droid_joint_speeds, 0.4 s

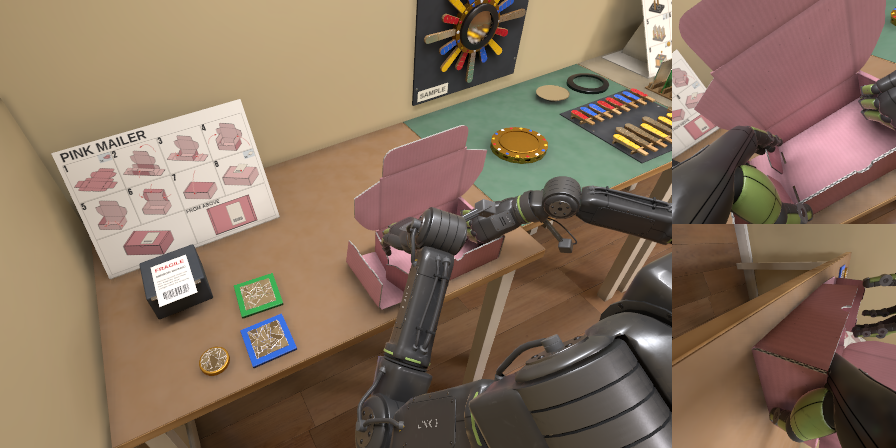R joints 28 31 -46 97 42 -43 -73, 539 -97 21, 76 -7 -64, -6 98 -18, 4, tips 16 36 125, 20 55 125, 4 53 124, -13 50 121, -27 51 109. L joints 25 20 -34 117 12 -91 44, 467 100 94, 2 -12 -99, -100 -2 -2, 84, tips 22 -10 125, 21 -109 123, 4 -109 125, -12 -112 119, -27 -83 109. Torso joints 427. Base. Camera -31 450 786, 67 -25 -70, -42 -91 -8

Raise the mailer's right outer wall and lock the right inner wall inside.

[0.12, 0.00, 0.02, 0.08, 0.11, -0.27, 0.12, 1.00, 0.000, 0.000, 0.000, 0.000, 0.000, 0.000, 0.000, 0.000, 0.000, 0.000, 0.000, 0.000, 0.000, 0.000, 0.000, -0.01, 0.00, 0.00, 0.02, 0.00, -0.01, 0.00, 0.12, 0.000, 0.000, 0.000, 0.000, 0.000, 0.000, 0.000, 0.000, 0.000, 0.003, 0.000, -0.001, 0.000, 0.000, 0.000, 0.000, 0.000, 0.000, 0.000]
